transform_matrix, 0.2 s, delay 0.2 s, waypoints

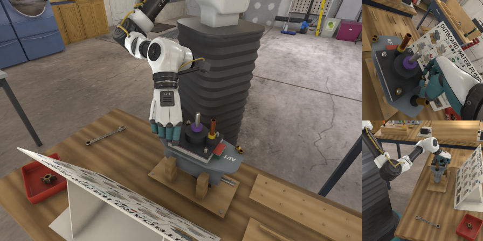R 417 -459 191, 0 0 -100, 92 -39 0, 6, tips 17 32 105, 18 63 107, 6 43 68, -10 40 61, -21 40 55. Base. Camera 781 -631 562, -70 38 -61, 47 88 1
matrix: 0.395 0.919 -0.003 0.417 0.919 -0.395 0.000 -0.459 -0.001 -0.003 -1.000 0.191; gripper: 0.006; thumb: 0.017 0.032 0.105; index: 0.018 0.063 0.107; middle: 0.006 0.043 0.068; ring: -0.010 0.040 0.061; little: -0.021 0.040 0.055
base: 0.000 0.000 0.000

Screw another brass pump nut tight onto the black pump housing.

matrix: 0.379 0.925 -0.002 0.418 0.925 -0.379 0.002 -0.459 0.001 -0.003 -1.000 0.190; gripper: 0.000; thumb: 0.018 0.036 0.106; index: 0.018 0.059 0.108; middle: 0.006 0.043 0.075; ring: -0.010 0.040 0.066; little: -0.021 0.039 0.060
